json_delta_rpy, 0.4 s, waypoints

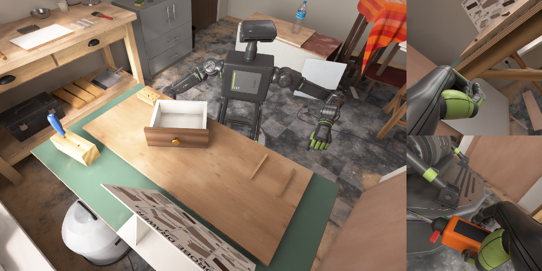R 200 -266 268, -17 28 -94, 17 95 25, 36, tips 15 21 124, 24 72 126, 6 72 125, -10 43 56, -22 42 51. L 499 359 765, 49 -12 -86, -83 23 -51, 0, tips 35 -65 102, 21 -42 64, 5 -40 64, -10 -37 59, -22 -38 54. Base. Camera 1245 -4 1594, -65 -14 -74, -22 97 1

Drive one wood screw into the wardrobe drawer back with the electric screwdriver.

{"right": {"position": {"x": 0.1, "y": -0.9, "z": 0.5}, "grip": 0.21, "thumb": {"thumb_x": 6.5, "thumb_y": 45.0, "thumb_z": -20.0}, "index": {"index_x": -2.9, "index_y": -23.8, "index_z": -7.0}, "middle": {"middle_x": -1.5, "middle_y": -22.0, "middle_z": -9.0}, "ring": {"ring_x": 0.8, "ring_y": -1.1, "ring_z": 0.9}, "little": {"little_x": 0.6, "little_y": -0.4, "little_z": 0.2}}, "left": {"position": {"x": -0.4, "y": -0.3, "z": 0.4}, "thumb": {"thumb_x": -0.5, "thumb_y": -0.3, "thumb_z": -0.2}, "index": {"index_x": 0.0, "index_y": 0.0, "index_z": -0.1}, "middle": {"middle_x": 0.2, "middle_y": -0.3, "middle_z": -0.9}, "ring": {"ring_x": 0.0, "ring_y": 0.1, "ring_z": -0.1}, "little": {"little_x": 0.2, "little_y": 0.0, "little_z": 0.0}}, "base": {"forward": 0.3, "left": 0.0, "turn_left": 0.0}}
